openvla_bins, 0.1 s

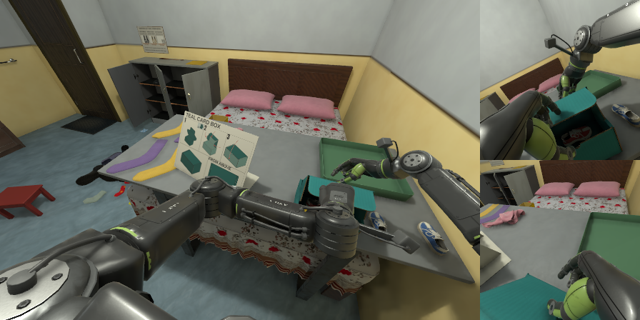R 359 66 631, -66 57 48, 21 -48 85, 24, tips 15 20 124, 15 75 126, 6 43 74, -10 40 66, -21 39 60. L 289 135 485, 38 50 78, -33 86 -39, 40, tips 15 -9 124, 15 -84 126, 7 -44 74, -10 -41 66, -21 -39 59. Base. Camera 624, 0 -76 -65

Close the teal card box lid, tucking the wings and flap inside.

128 128 128 128 128 128 67 128 128 128 128 128 128 128 128 128 128 128 128 128 128 128 129 133 135 135 130 125 106 128 128 128 128 128 128 128 128 128 128 128 128 128 128 128 128 128 128
